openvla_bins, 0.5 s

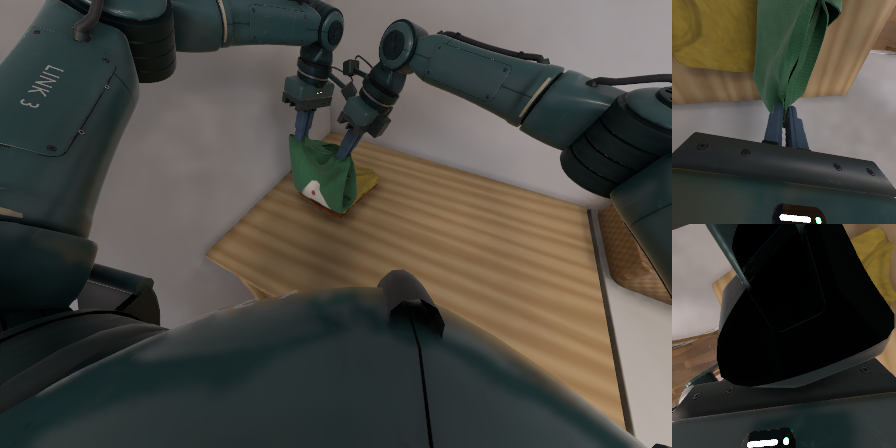R 18 -159 500, -42 54 73, 58 -46 67, 7. L -84 -218 547, -29 66 70, -58 46 -67, 6. Base. Head 14 53. Camera 1274, 0 -61 -79

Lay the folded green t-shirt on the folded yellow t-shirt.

138 123 144 138 133 124 18 138 123 144 137 134 123 18 128 128 128 128 128
